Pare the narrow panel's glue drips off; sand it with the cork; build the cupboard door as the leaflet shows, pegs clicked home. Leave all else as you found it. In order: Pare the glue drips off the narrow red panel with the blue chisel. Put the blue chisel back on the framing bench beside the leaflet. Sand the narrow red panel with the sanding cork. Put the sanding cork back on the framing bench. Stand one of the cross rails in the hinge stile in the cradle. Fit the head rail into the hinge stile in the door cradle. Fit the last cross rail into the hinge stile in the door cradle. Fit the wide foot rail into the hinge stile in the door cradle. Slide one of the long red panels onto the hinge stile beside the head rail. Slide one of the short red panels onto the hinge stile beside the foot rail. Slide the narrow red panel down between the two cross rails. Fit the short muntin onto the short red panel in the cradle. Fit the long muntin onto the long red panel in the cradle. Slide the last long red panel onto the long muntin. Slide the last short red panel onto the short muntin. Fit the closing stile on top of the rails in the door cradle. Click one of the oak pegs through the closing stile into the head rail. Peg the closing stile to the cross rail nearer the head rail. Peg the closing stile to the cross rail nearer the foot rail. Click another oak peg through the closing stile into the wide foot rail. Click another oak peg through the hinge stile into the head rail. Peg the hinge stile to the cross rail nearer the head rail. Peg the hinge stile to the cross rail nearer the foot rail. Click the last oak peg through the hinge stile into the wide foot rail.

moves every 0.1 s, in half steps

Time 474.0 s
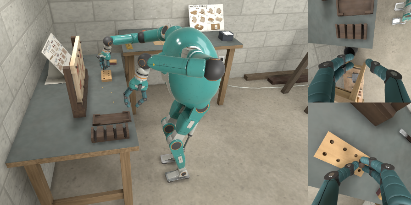C535 R404717683471595509431473567004t500490645i512510645m488512646e480667721 L476670493472596494595528516028t500523646i512478647m488478647e563611471

R511500457501520548500
R504494459498518548500
R498490462495514548500
R494486463494512550500
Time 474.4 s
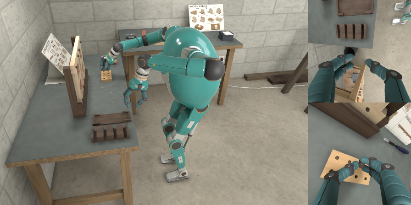C535 R404715675440579513455453576004t500490645i512510645m488512646e487674723 L476670493472596494595528516028t500523646i512478647m488478647e563612471

R490484465490510551500
R485482466487506551500
R481480471487500551500
R476480474485498550500e535538492
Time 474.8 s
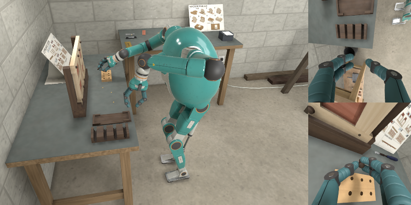C535 R399710668415552510477448583004t500490645i512510645m488512646e494684721 L476670493472596494595528516028t500523646i512478647m488478647e563612471

R471484478484494548500e534536491
R467488479484488548500e538540489
R462496485482484547500e538544484
R456500491481480543500e535544475
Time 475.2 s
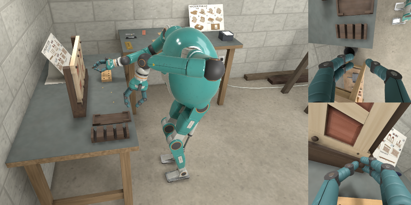C535 R391707664402520497488454588004t500490645i512510645m488512646e501692718 L476670493472596494595528516028t500523646i512478647m488478647e563612471

R453510497485478536500e531546466
R456518502491478527500e526552450
R463520503493482518500e523552442
R476520505495488511500
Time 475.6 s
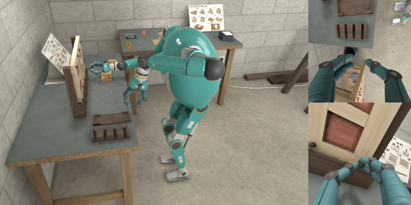C535 R383710664402502482483458589004t500490645i512510645m488512646e507703708 L476670493472596494595528516028t500523646i512478647m488478647e563611471

R489512503497494506500
hold
R499500501
hold
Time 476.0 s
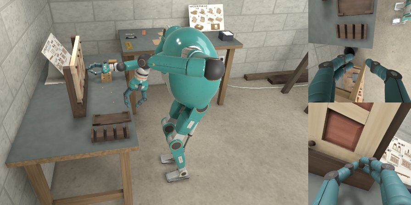C535 R382711664402500480482458589004t500490645i512510645m488512646e508706704 L476670493472596494595528516028t500523646i512478647m488478647e563611471

hold
R499502499501502499500
R497504497501504499500e498506490
R496504496501506499500e500512483
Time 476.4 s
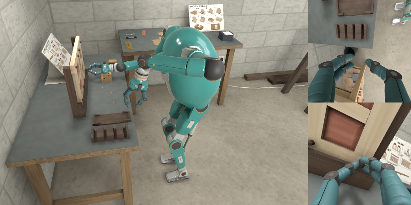C535 R381712664402501482484458589004t500490645i512510645m488512646e508706703 L476670493472596494595528516028t500523646i512478647m488478647e563611471

R496508496500506497500e500510483
R493506499e496504487
R489506500i500496499m500491497e493502487
R489506500e491502489
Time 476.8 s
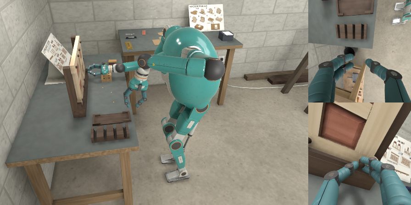C535 R380713664401502484485458589004t500490645i512510646m488512646e507708700 L476670493472596494595528516028t500523646i512478647m488478647e563611471

R489504500e493502490
R492502500e494502494
R494502500e496500496
R493500499e494498497
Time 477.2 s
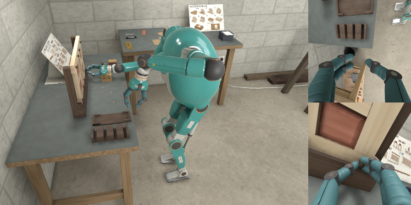C535 R378714664401502484485458590004t500490645i512510646m488512647e505708699 L476670493472596494595528516028t500523646i512478647m488478647e563612471

R491498497e493498496
Re494500497
hold
hold
R496500499t500503499i500498499m500496498
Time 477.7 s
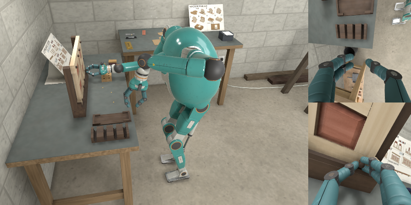C535 R377713664401502485485458590004t500490645i512510646m488512647e505708698 L476670493472596494595528516028t500523646i512478647m488478647e563611471

R494500497t500501500i500499500m500499500
Rt500499500i500502500m500502500
Rt500497499i500503500m500503500
R503500500t500496499i500505500m500504500
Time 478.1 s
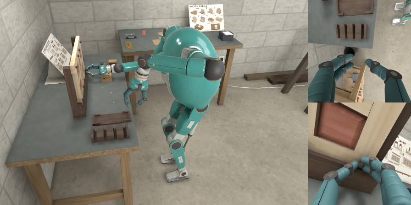C535 R377713663401502484485458590007t500488645i512511646m488514647e504708698 L476670493472596494595528516028t500523646i512478647m488478647e563611471

R513500504t500492500i500507501m500506500
R523500505i500507501m500506500e520502514
R527500507i500504501m500502500e523500517
R519496515e516496518
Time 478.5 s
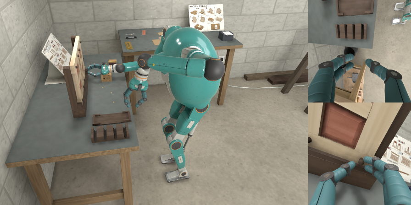C535 R381713664401502484485458589021t500481645i512518647m488519647e508708700 L476670493472596494595528516028t500523646i512478647m488478647e563611471

R506490523e506492520
R498490525e500490520
R495492523e496490516
R490494513e492492506
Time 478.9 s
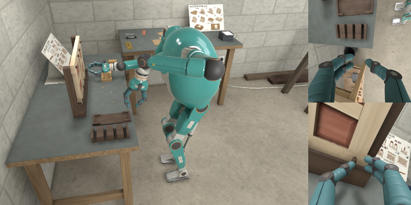C535 R381711669401502484485458589021t500480645i512519647m488519647e508706705 L476670493472596494595528516028t500523646i512478647m488478647e563611471

R487498502e487498496
R483500497e484500493
R482502496e483500492
R479498496e483498489
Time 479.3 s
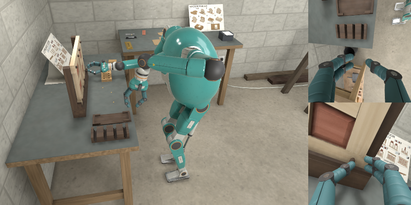C535 R378711669401502484485458589020t500481645i512519647m488519647e506706704 L476670493472596494595528516028t500523646i512478647m488478647e563612471

R480498495t500499501e483498489
R479498496t500497502e481498488
R476498496e480500486 L497502500
R480498497t500496503e484500488
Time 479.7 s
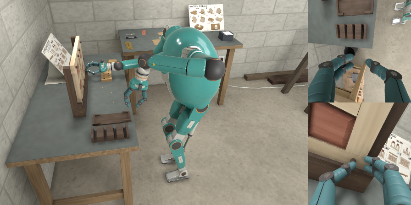C535 R376711668401502483484458589018t500484644i512519647m488519647e504705703 L477670493472596494594529516028t500523646i512478647m488478647e563611471

Rt500494503e486500489
hold
Rt500493504
Rt500492504
R484498499
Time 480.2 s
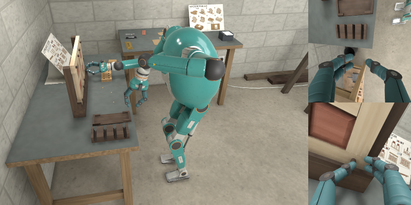C535 R376711668401502483484458589018t500484644i512519647m488519647e504705703 L477670493472596494594529516028t500523646i512478647m488478647e563611471

R499498501t500491504
R518496504t500491504e520504508
R548492508t500492503e541500529
R575482514t500501499e560494547
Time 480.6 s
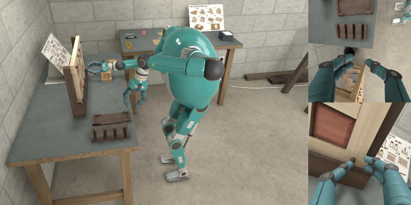C535 R379711669401502484484458589026t500476648i512519647m488519647e508705706 L476671493472596494595528516028t500523646i512478647m488478647e563611471

R588468518499502501500t500505498e567482560
R589456520
R585454518500500500500t500503499
R579456516
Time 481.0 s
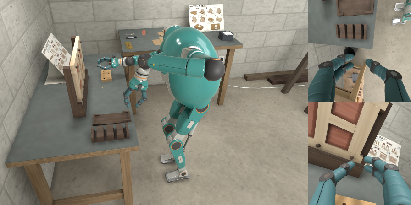C535 R401702674401502485485458590022t500480646i512519647m488519647e523699720 L476670493472596494595528516028t500523646i512478647m488478647e563612471

R560466510t500501499
R540476508e531480522
R520488505
hold
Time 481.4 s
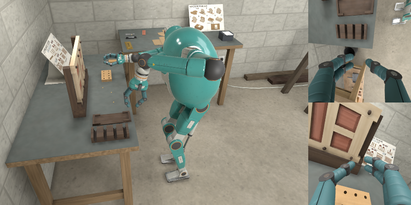C535 R411696676401502485485458589021t500481645i512519647m488519647e531695725 L476670493472596494595528516028t500523646i512478647m488478647e563611471

hold
hold
hold
hold
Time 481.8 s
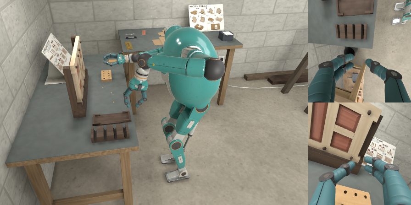C535 R411696676401502485485458590021t500481645i512519647m488519647e531695725 L476670493472596494595528516028t500523646i512478647m488478647e563611471

hold
hold
hold
hold
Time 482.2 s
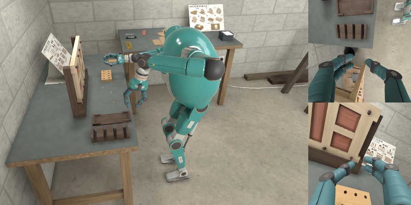C535 R411696676401502485485458590021t500481645i512519647m488519647e531695725 L476670493472596494595528516028t500523646i512478647m488478647e563611471

done
